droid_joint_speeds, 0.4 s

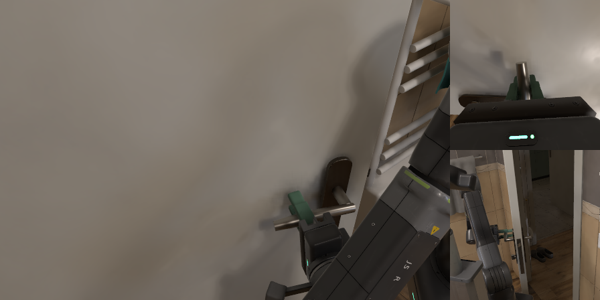R joints -42 39 100 106 -103 43, 415 66 1048, 37 -93 0, 13 5 99, 19. Torso joints 451. Camera 456 583 1593, 11 -76 -64, -99 -13 -1

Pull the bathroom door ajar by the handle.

[-0.08, 0.04, -0.10, 0.11, -0.11, -0.02, 0.55, 0.000]
